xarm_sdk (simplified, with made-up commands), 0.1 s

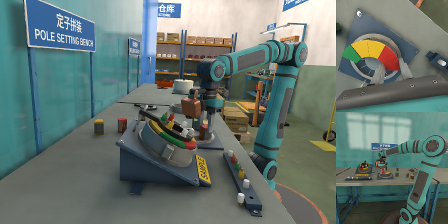R 302 353 63, 0 0 -100, -90 45 0, 37. Base. Camera 139 1194 321, 35 -91 -23, -93 -37 6
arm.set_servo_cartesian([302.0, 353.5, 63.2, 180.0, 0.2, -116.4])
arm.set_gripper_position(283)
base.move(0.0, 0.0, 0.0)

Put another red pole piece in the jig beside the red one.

arm.set_servo_cartesian([301.6, 353.6, 63.2, 180.0, 0.2, -116.5])
arm.set_gripper_position(391)
base.move(0.1, 0.0, 0.0)
